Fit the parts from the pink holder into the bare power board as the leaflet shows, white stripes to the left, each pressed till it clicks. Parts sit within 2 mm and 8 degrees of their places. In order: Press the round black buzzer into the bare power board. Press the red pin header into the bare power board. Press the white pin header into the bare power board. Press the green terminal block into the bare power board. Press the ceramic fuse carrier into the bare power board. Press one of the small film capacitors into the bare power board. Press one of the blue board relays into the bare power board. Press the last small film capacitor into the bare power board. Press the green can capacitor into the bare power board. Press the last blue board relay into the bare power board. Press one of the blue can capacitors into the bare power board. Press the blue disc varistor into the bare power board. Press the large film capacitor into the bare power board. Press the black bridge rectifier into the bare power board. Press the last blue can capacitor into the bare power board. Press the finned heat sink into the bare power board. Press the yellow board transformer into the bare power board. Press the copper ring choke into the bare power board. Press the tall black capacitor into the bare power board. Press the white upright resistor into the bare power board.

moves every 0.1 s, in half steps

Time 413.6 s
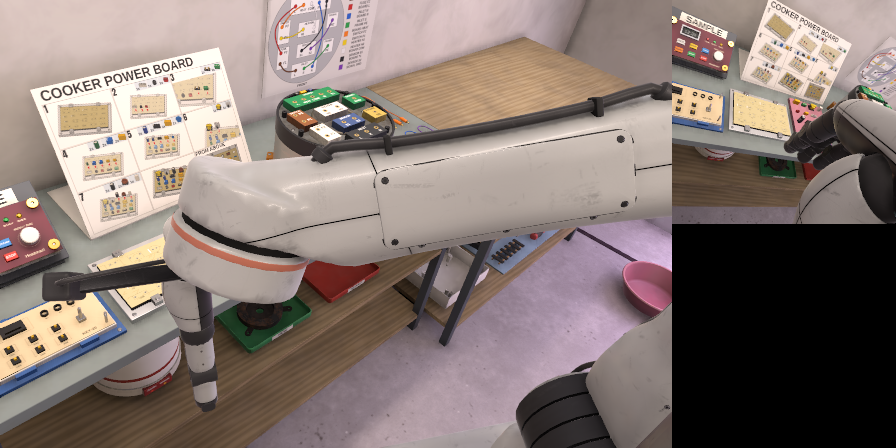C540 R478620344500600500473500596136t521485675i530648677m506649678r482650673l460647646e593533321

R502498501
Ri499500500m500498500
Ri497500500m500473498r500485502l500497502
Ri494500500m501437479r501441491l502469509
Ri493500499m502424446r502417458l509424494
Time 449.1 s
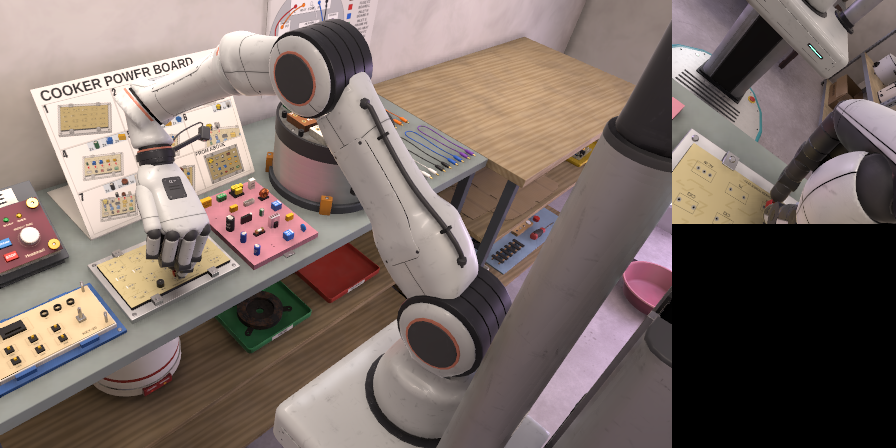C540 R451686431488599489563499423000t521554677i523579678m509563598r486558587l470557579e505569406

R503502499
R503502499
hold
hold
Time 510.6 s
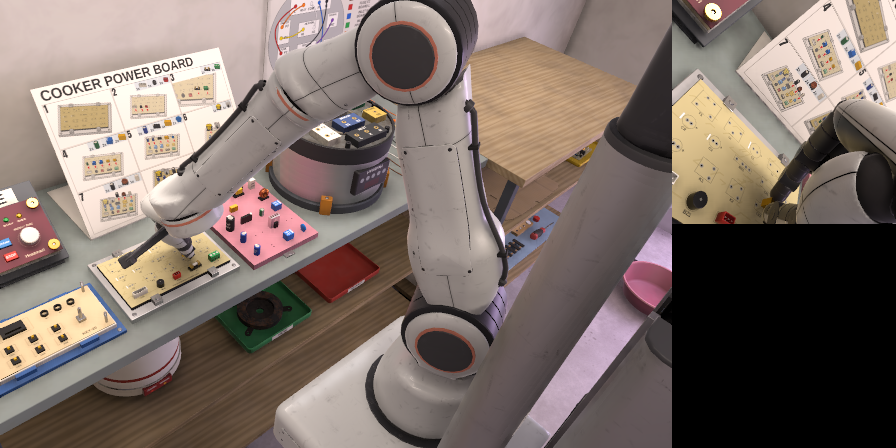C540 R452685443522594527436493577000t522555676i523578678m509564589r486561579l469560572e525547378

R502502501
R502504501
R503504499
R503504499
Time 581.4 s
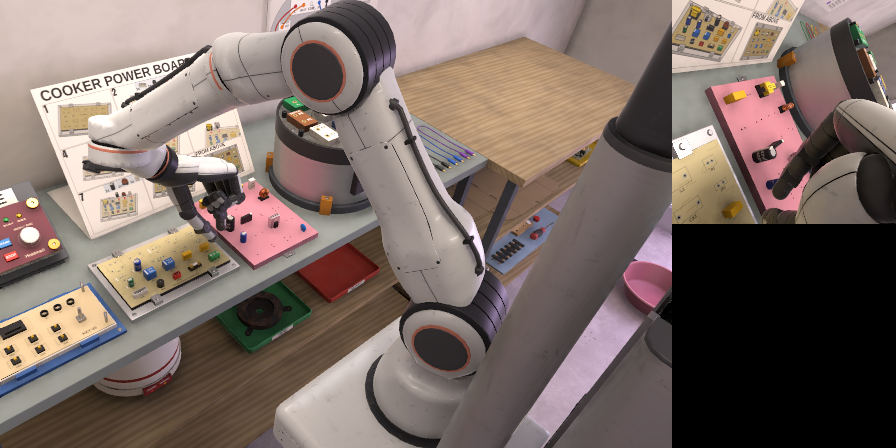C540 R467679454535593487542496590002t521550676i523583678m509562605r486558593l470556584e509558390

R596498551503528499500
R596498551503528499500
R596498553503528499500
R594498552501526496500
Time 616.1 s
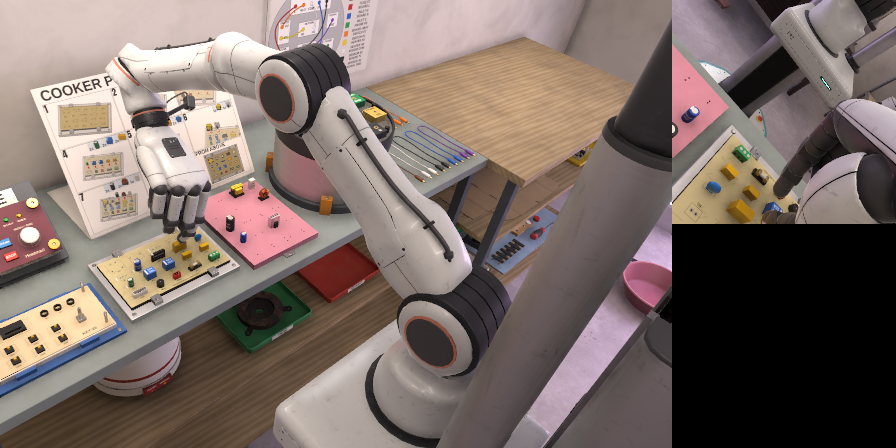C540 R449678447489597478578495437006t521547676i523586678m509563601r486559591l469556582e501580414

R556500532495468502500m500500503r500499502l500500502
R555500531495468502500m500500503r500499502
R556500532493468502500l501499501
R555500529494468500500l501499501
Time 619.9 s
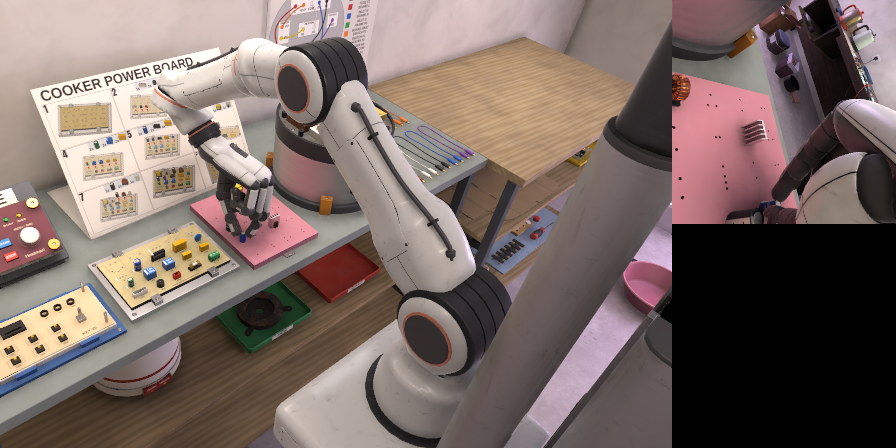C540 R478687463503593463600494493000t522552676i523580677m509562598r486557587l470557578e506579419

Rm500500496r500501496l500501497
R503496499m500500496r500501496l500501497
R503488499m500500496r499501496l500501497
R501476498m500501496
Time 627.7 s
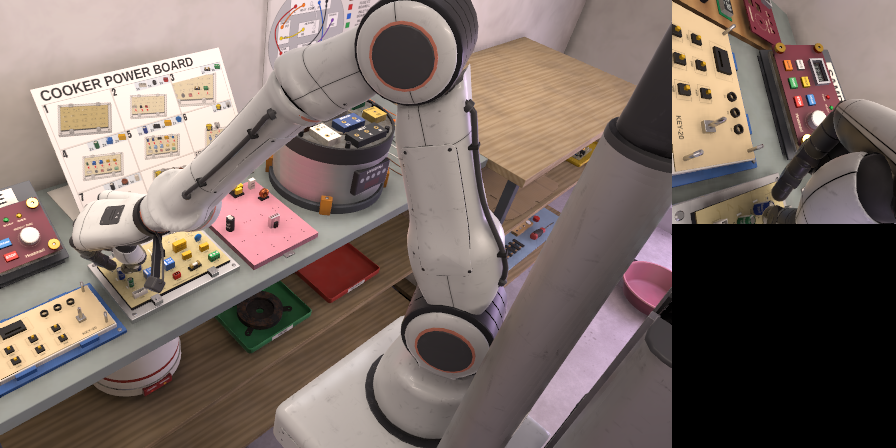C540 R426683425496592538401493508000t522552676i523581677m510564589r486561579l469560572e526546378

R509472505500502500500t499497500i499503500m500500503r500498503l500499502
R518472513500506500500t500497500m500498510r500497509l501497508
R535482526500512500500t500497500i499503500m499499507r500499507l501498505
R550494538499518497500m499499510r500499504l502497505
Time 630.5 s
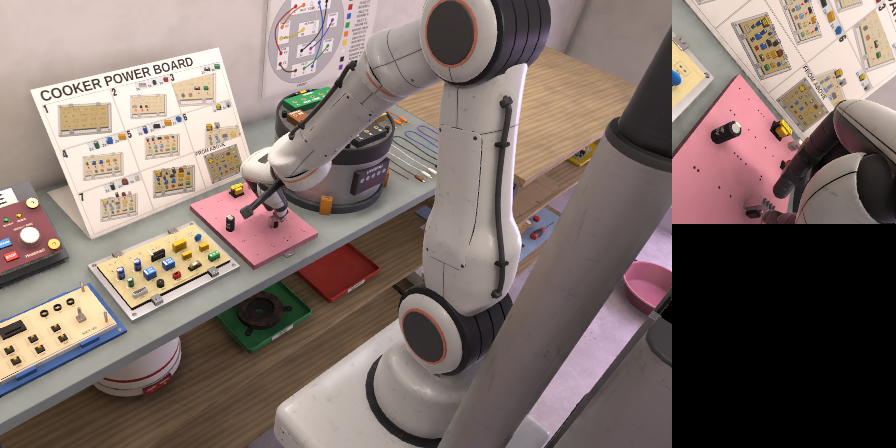C540 R492683476524593528436494576004t521548676i522585678m509562606r486557594l470555584e542543384

R500520500
R503520499
R503512499
hold
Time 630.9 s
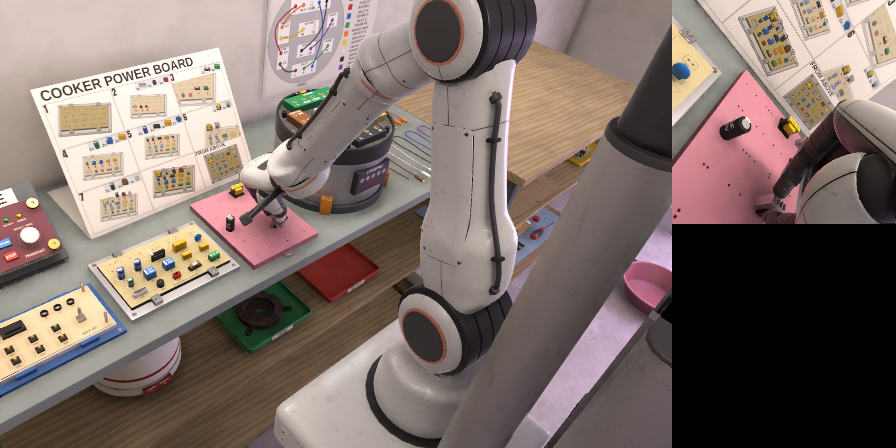C540 R492687476524593528436494576004t521548676i522585678m509562606r486557594l470555584e540544387

R501500498
hold
Rt500504500i500497500
hold
Rt500504500
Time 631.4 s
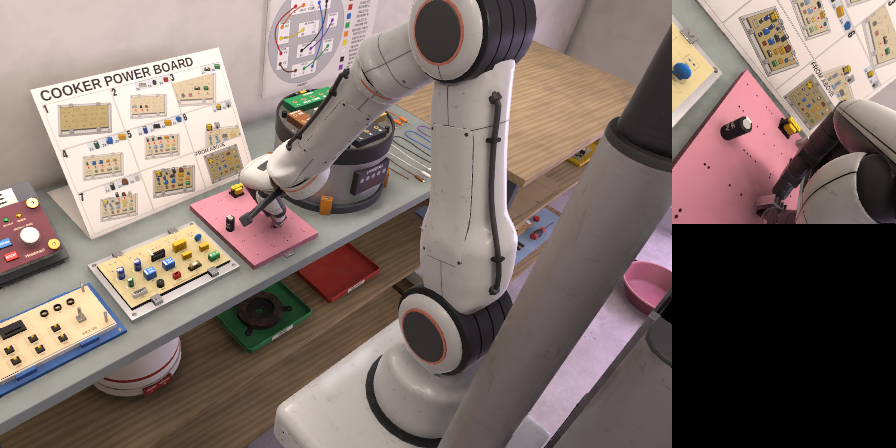C540 R492687476524593528436494576000t521551676i523582678m509562606r486557594l470555584e540544387

Rt500504500i500497500
Rt500504500
Rt500502499i500498499
Rt501507497i501493497m500500497r500501497l500501498
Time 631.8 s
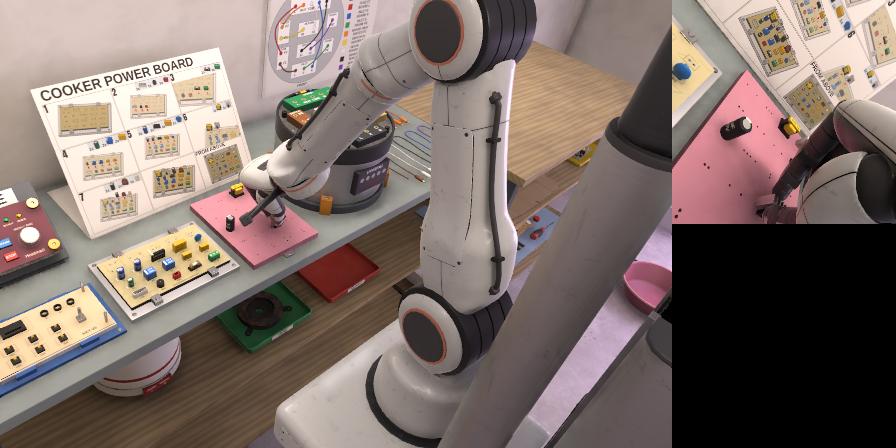C540 R492686476524593528436494576000t521552676i523581678m509562605r486557594l470555584e540544387

Rt501513495i502487495m500499495r500500496l501501496
Rt501515495i502486495r500500496
Rm500500495r500500496l501501496
Rm500500495r500500496l501501497
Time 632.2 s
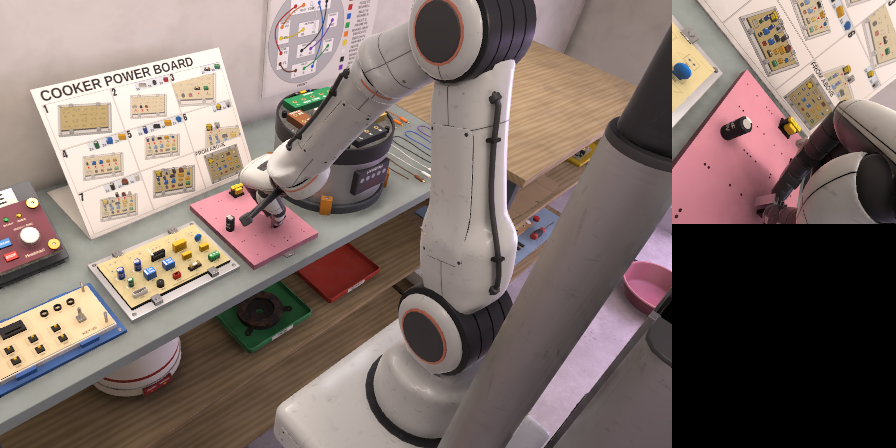C540 R492687476524593528436494576000t521553676i523580677m509562599r486557588l470557579e540544387

Rr500501496l501501497
Rm500500496r500501496l500501497
R500494500m500500496r500501496l500501497
R500486500
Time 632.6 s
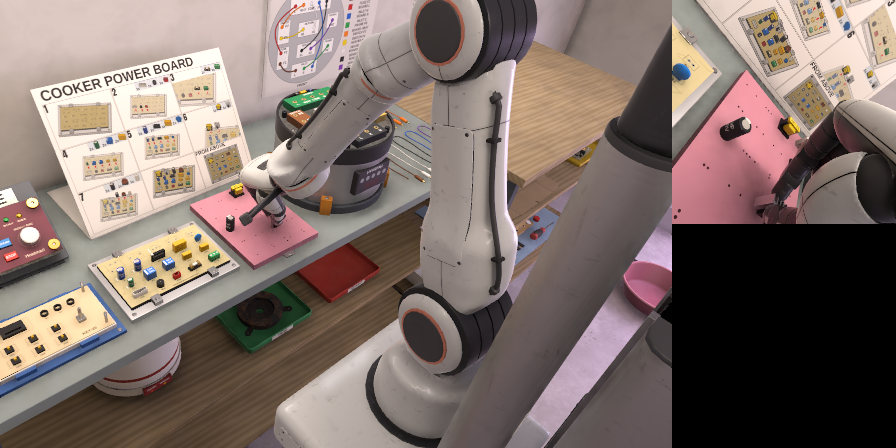C540 R492686476524593528436494576000t521553676i523580677m509562594r486558583l470558575e540544387

R501470498m500500496r499501496l500501497
R497454497
R486450491m500501497r499502498
R468462482
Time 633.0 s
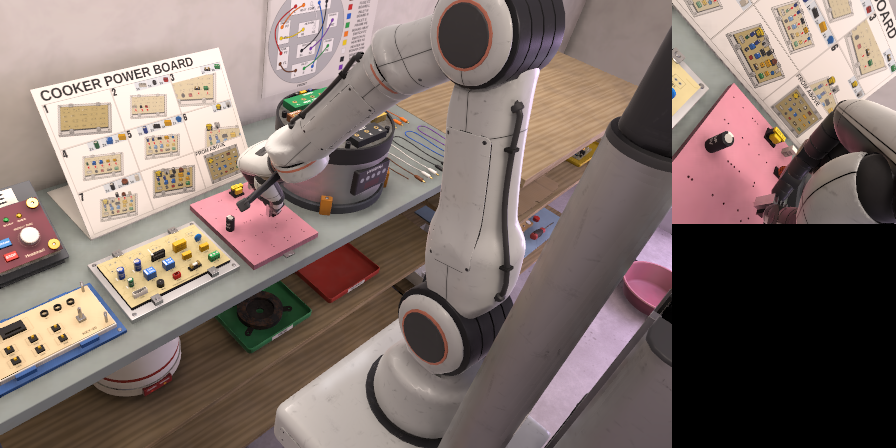C540 R489677475524593528436494576000t521553676i523580677m509563590r486559580l469559573e544542381

R448476472m500502498r500502499l500500499
R433492462
R422500456501500498500
R415500453
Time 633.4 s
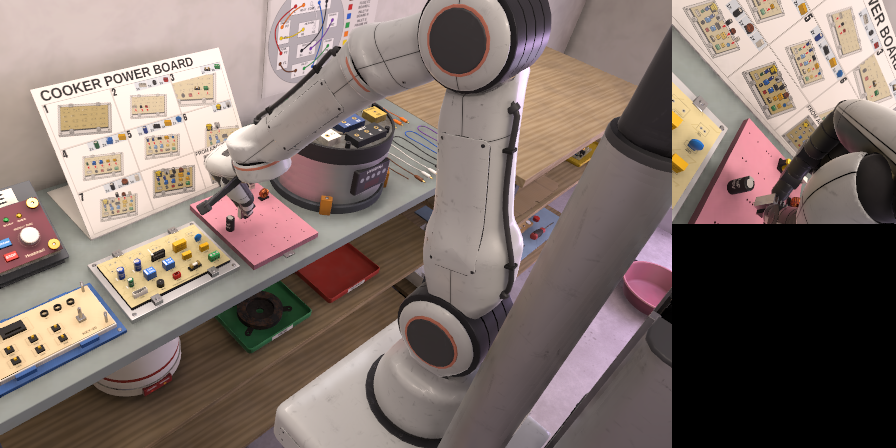C540 R474675466525593529436494576000t521554676i523580677m509564589r486561580l469559572e541542379

R414498451
R416498451
R415498453
R413498453
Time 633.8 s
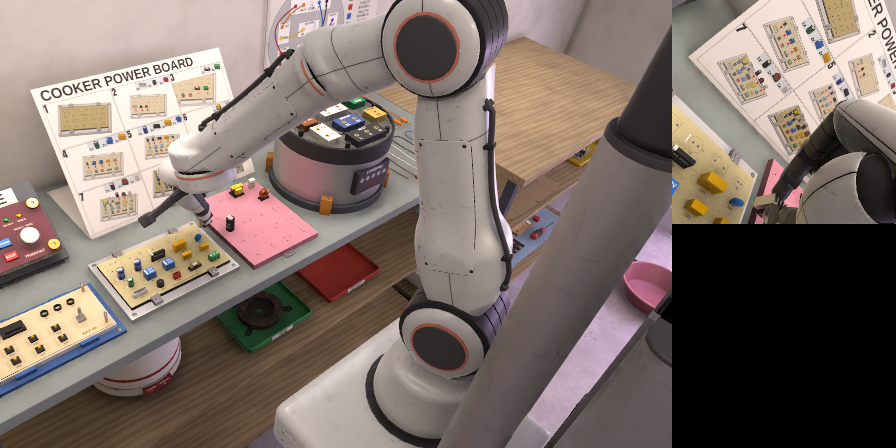C540 R455675456525592529436494576000t521554676i523580677m509564589r486561580l469559572e532545379

R414498451501498503500
R414498451
R421498455
R427498460
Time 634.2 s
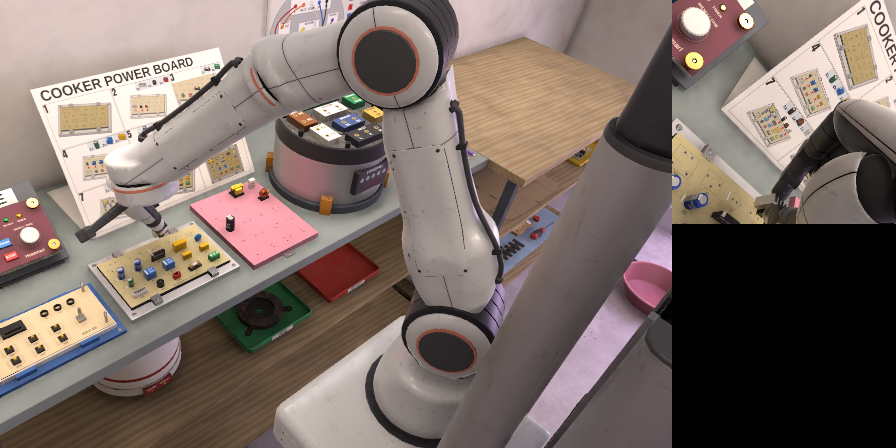C540 R436675445524592530435493576000t521554676i523580677m509564589r486561580l469559572e521548378

R440502467
R458508476
R478518485
R491528495
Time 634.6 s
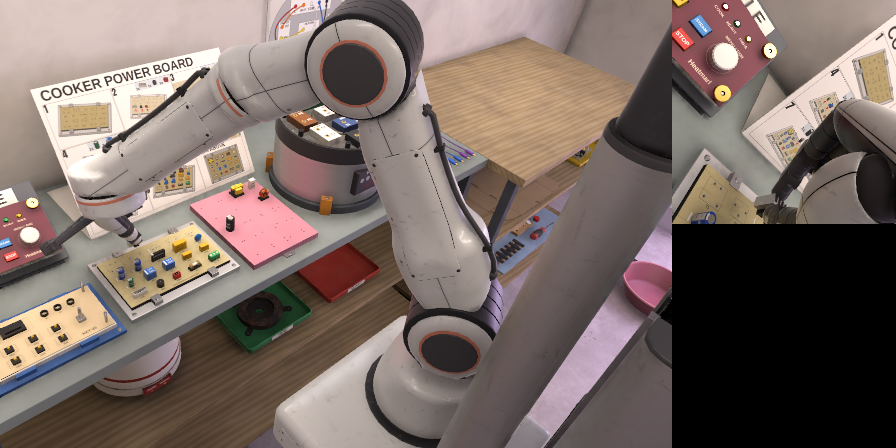C540 R428678440525592529435493576000t521554676i523580677m509564589r486561580l469559572e514552377

R500530500
R504524501
R504512501
R504504500
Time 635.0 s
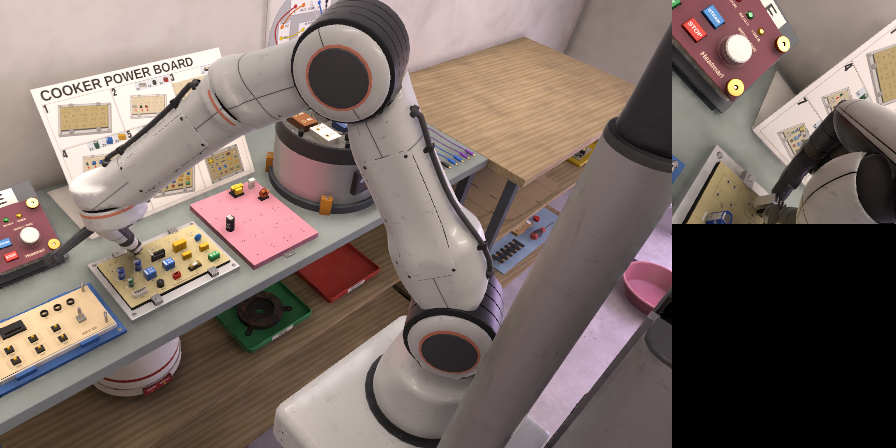C540 R427683441524593529435493576000t521554676i523580677m509564589r486561580l469559572e511554378

hold
Rt502513496i502487496
hold
hold
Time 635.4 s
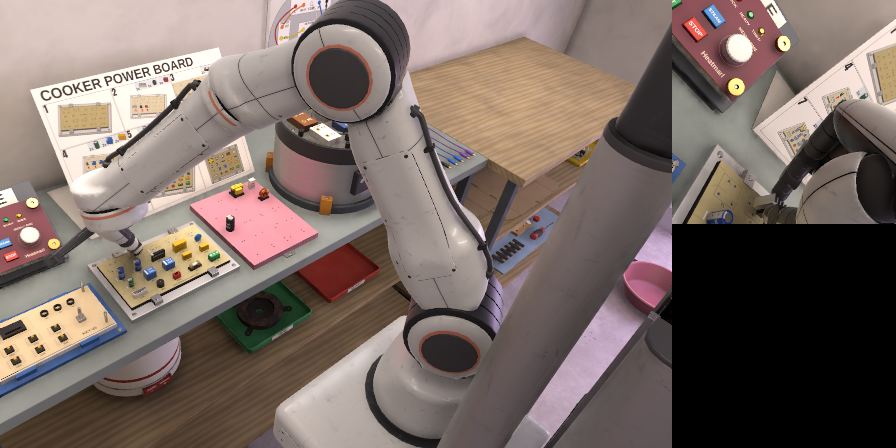C540 R428683440524593529435493576000t522553676i523580677m509564589r486561580l469559572e511554378

R500498500500496500500
R500500500
R503502499
R504502500
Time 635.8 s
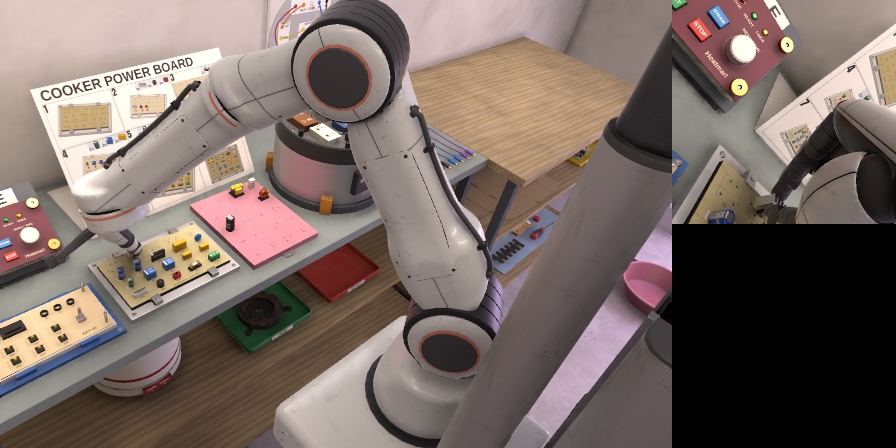C540 R427684440524593530434493575000t522553676i523580677m509564589r486561580l469559572e511554378

R504502501
R502502501
R502502501
R503500499
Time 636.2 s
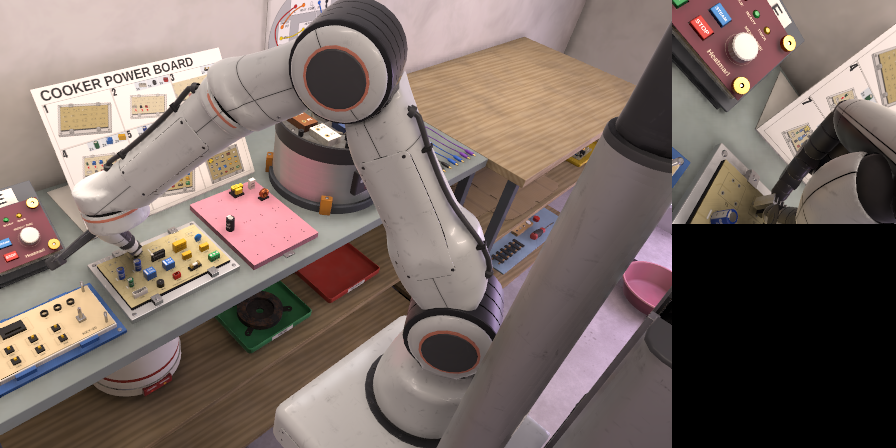C540 R427684440524593530434493575000t522553676i523580677m509564589r486561580l469559572e510554379

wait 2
R502498501
hold
R502500501
R503504499
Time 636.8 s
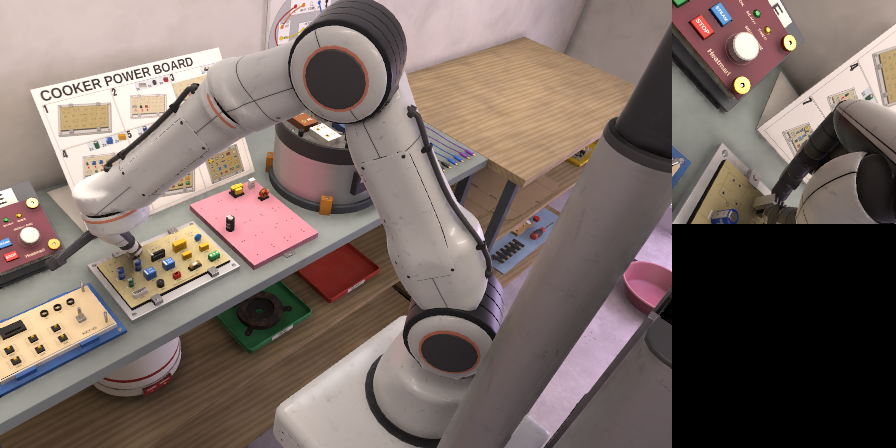C540 R427685440524593530434493575000t522553676i523580677m509564589r486561580l469559572e510554379

R503508499502498501500
R504510500
R504512500
R504516500
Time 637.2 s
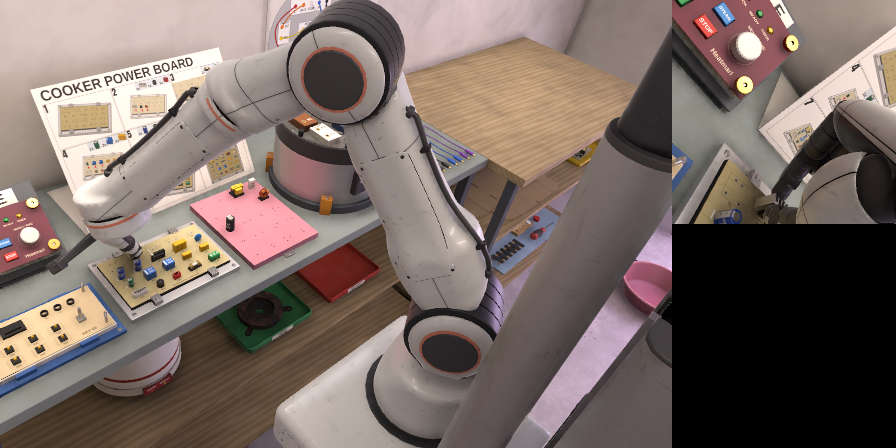C540 R427686440523592531433492574000t520554676i523580678m509564589r486561580l469559572e510555379

R504516501
hold
R504508501t505513496i502487495
R504500501
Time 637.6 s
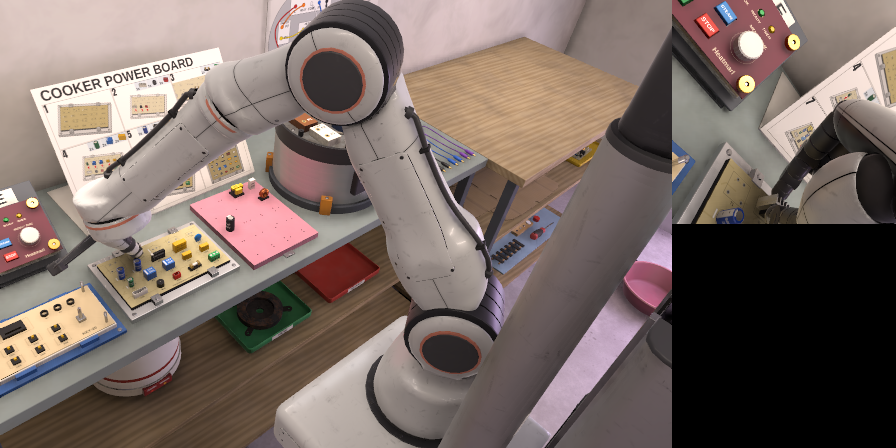C540 R427686440523592531433492574000t519554675i523580677m509564589r486561580l469559572e509555379

R504498501
R504498501
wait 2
R502496501t505509498i502491497
R502494501t505506498i501494498
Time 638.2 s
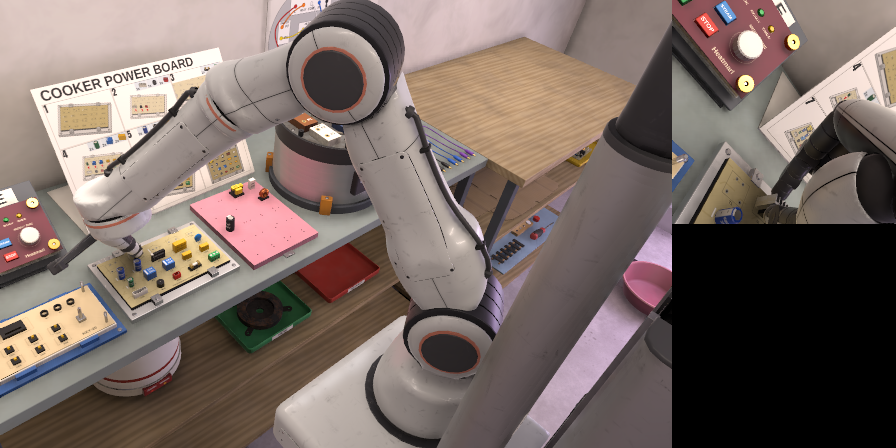C540 R427686440523592531433492574000t521553676i523580677m509564589r486561580l469559572e510554379

R502492501t504505499i500496499
R502492501t503503499i500497499
R502490501t500502500i500499500
R502488501t498501500i501500500
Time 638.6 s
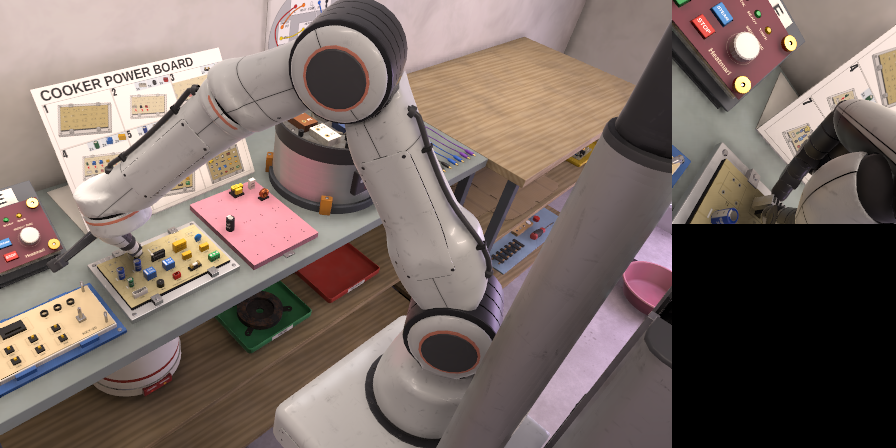C540 R427684441523592531433492574000t523551677i523581678m509564589r486561580l469559572e510554379

R503482499t498501500
R503474499t499502499
R504456500t500500499i500501500
R504436501t500497500i499503500m500498507r500500504l501498505
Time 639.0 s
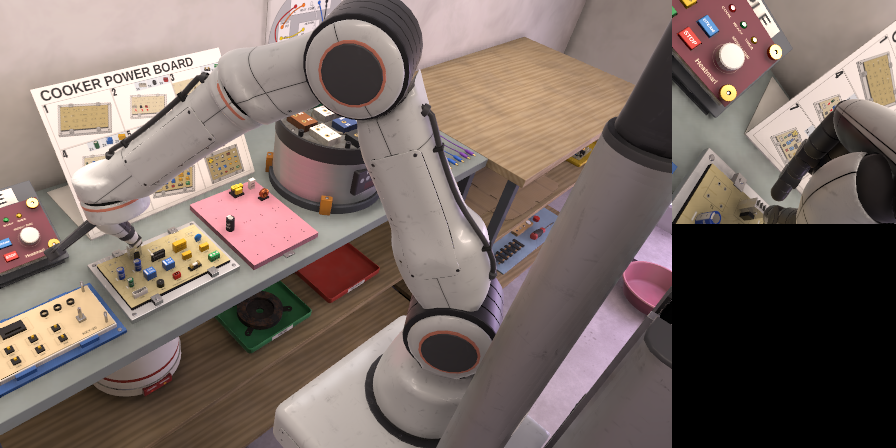C540 R428677440523592531433492574000t521552676i524581678m509564589r486561580l469559572e514552377

R504426501m500499506r500498506l500498504
R504424501t500497501m499499510r500495507l501498508
R506438502i499501500r500498507l501499504
R508452507498500499500m500501505r500499506
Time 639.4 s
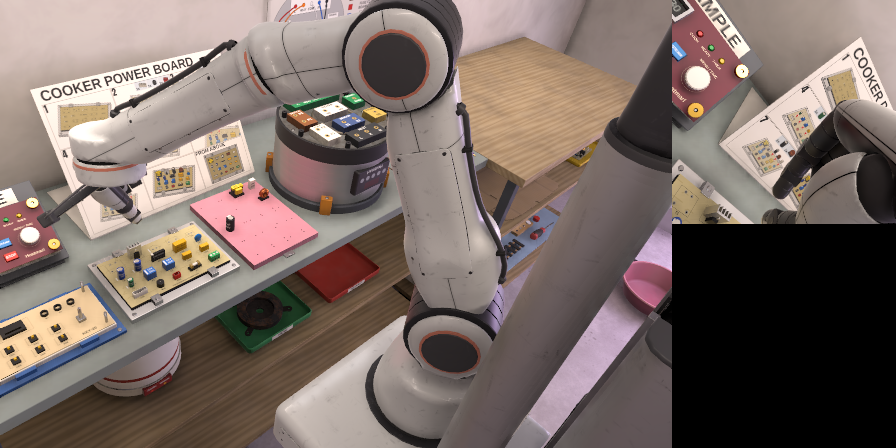C540 R428662441523592531433492574003t521549677i523584678m509562600r486557589l469556580e522547375

R518474522497500501500m500500503r500501505l500500502
R530488539494498504500m500500503r500500503
R544496559492494505500m500500503r500500502l500500502
R557498577491492507500m500500503l501500502
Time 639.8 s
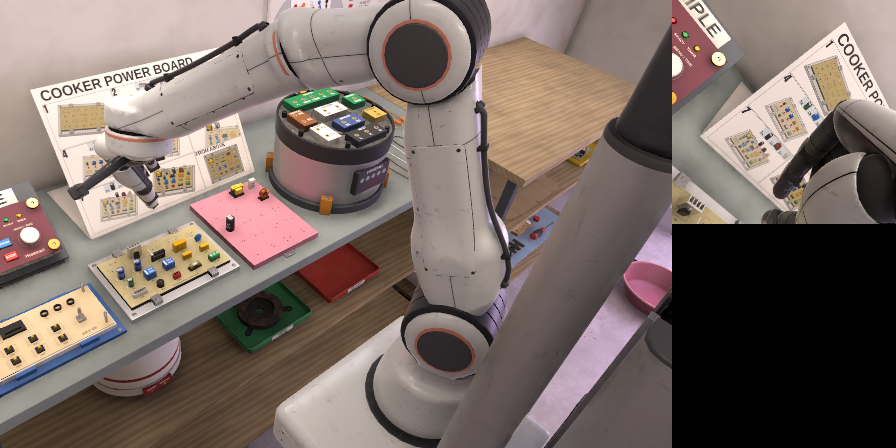C540 R435660451519594527431494572003t521549677i522584678m509563604r486557593l469556582e528545377

R564498586490492509500l501500502
R564498586490492509500m500499501
R557498577492492510500l500499502
R552498571493494508500
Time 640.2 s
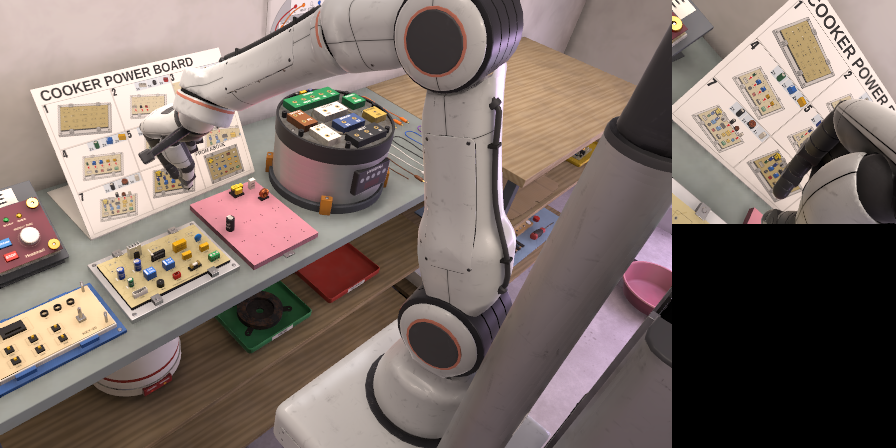C540 R447661468512597521427494568003t521549677i522584678m509562605r486557593l469556584e535544381

R547496562493494506500
R538496553494496504500
R534498547496496505500
R531498542496496505500
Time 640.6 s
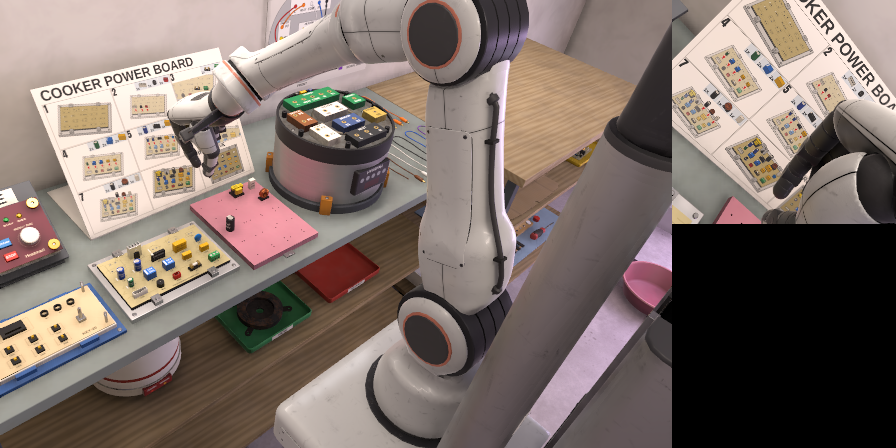C540 R454661480508598517425495566003t521549677i522584678m509562605r486557593l469555585e538544385

R534496545494496504500
R534496547494496504500
R534498545494496504500
R533500544496496505500
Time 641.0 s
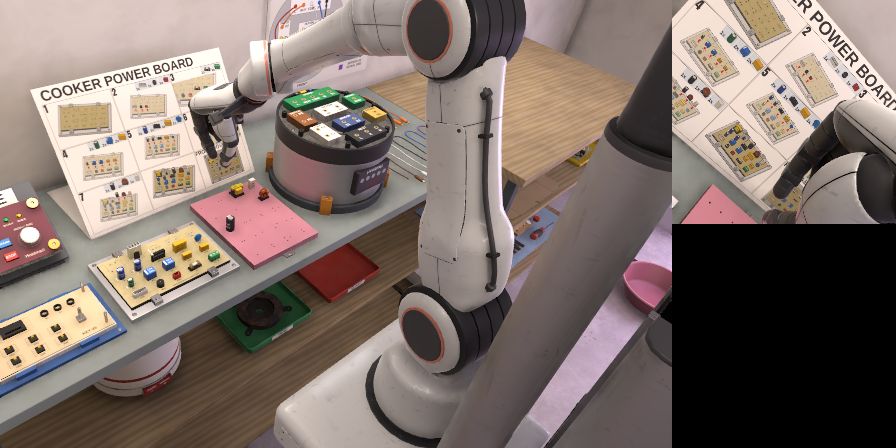C540 R461660490505599513423496564003t521549677i522584678m509562605r486557593l469555585e539546390

R534500547496494505500
R535504549494494504500
R530516539494496504500
R518532522
